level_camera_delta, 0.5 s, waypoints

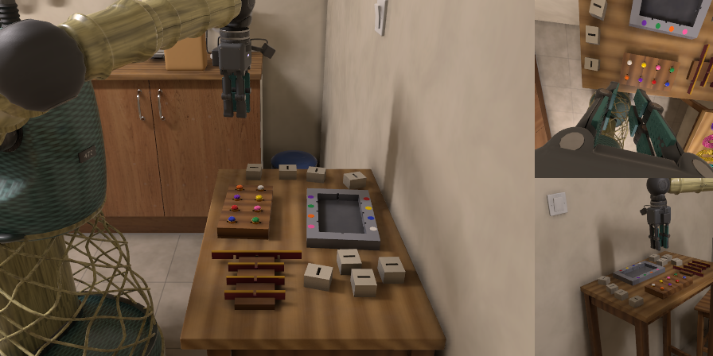R -71 335 1038, 0 100 0, -19 0 -98, 28. Camera 571, 0 45 89, 100 0 0

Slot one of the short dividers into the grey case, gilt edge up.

R538564319500485500500
